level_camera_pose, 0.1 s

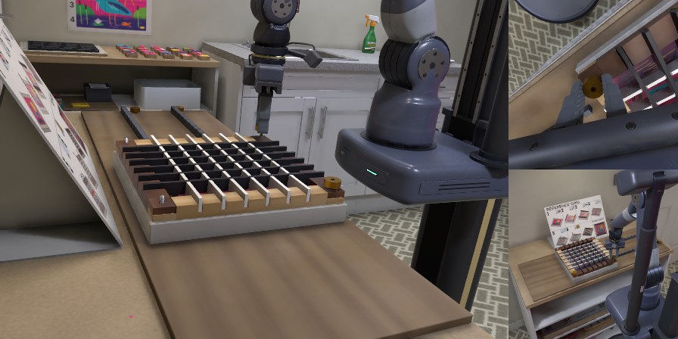R 38 238 928, 1 100 1, 8 1 -100, 24. Base. Camera 329, 3 34 94, 100 -9 0
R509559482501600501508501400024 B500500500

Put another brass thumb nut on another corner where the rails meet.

R510561482500600501508501400000
